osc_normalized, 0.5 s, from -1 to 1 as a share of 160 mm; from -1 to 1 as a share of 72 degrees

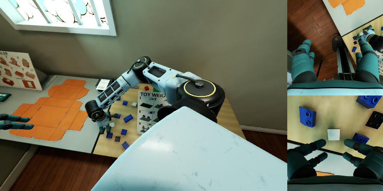R 419 -82 807, 0 0 -100, -76 65 0, 36, tips 19 -26 111, 19 26 111, -19 26 111, -19 -26 111. L 458 153 1143, 0 0 -100, 0 -100 0, 112, tips 19 66 131, 19 -66 131, -19 -66 131, -19 66 131. Base. Head -52 54. Camera 99 -57 1440, 36 -46 -81, -79 -62 0

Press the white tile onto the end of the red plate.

[0.006, -0.008, -0.118, 0.000, 0.000, 0.000, 0.34, 0.000, 0.000, 0.000, 0.000, 0.000, 0.000, 0.000, 0.000, 0.000, 0.000, 0.000, 0.000, 0.000, 0.000, 0.000, 0.000, 0.000, 0.000, -1.00, 0.000, 0.000, 0.000, 0.000, 0.000, 0.000, 0.000, 0.000, 0.000, 0.000, 0.000, 0.000, 0.000, 0.000, 0.000, 0.000, 0.000]
